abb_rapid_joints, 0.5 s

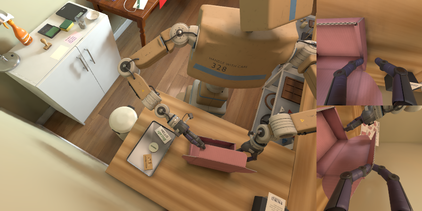R joints 58 54 -73 111 -6 3 69, 484 -93 986, 50 85 -14, 11 10 99, 0, tips 0 -3 144, 0 10 146. L joints 98 18 -104 96 -69 -15 77, 473 132 845, 34 -8 -94, 1 100 -8, 27, tips 0 22 146, 0 -22 147. Torso joints 444. Base. Camera 671 -244 1723, -42 -10 -90, -21 98 -1
T_ROB_R: MoveAbsJ [58.1,53.7,-73.3,110.9,-6.0,2.5,69.3], vmax, fine, tool0;
T_ROB_R: g_MoveTo 0.0;
T_ROB_R: Set_thumb [0.0,-2.6,143.9];
T_ROB_R: Set_index [0.0,10.5,146.5];
T_ROB_L: MoveAbsJ [97.6,17.8,-103.8,95.8,-68.6,-14.8,77.4], vmax, fine, tool0;
T_ROB_L: g_MoveTo 27.0;
T_ROB_L: Set_thumb [0.0,21.7,146.0];
T_ROB_L: Set_index [0.0,-21.9,146.7];
Set_torso [444.0];
Set_base [0.0,0.0,0.0];

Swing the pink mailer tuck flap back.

T_ROB_R: MoveAbsJ [49.8,48.4,-78.4,98.1,10.8,18.0,27.7], vmax, fine, tool0;
T_ROB_R: g_MoveTo 0.2;
T_ROB_R: Set_thumb [0.0,21.8,127.9];
T_ROB_R: Set_index [0.0,-31.6,115.9];
T_ROB_L: MoveAbsJ [97.0,17.0,-104.4,95.0,-68.6,-15.1,77.4], vmax, fine, tool0;
T_ROB_L: g_MoveTo 37.8;
T_ROB_L: Set_thumb [0.0,21.9,146.1];
T_ROB_L: Set_index [0.0,-32.1,148.9];
